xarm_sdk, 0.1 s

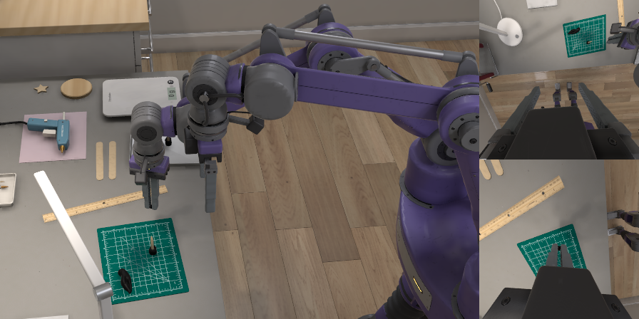R 621 -227 85, 0 0 -100, -94 34 0, 6. L 522 28 367, 0 0 -100, 0 -100 0, 80. Camera 638 1022 1330, -13 -74 -66, -99 14 4
right.set_servo_cartesian([620.9, -226.5, 84.6, -179.9, -0.1, -109.8])
right.set_gripper_position(60)
left.set_servo_cartesian([521.8, 28.2, 367.0, 180.0, 0.0, 0.0])
left.set_gripper_position(850)

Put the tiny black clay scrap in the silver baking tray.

right.set_servo_cartesian([612.2, -275.9, 80.6, -180.0, -0.1, -109.8])
right.set_gripper_position(82)
left.set_servo_cartesian([521.9, 28.2, 367.0, 180.0, 0.0, 0.0])
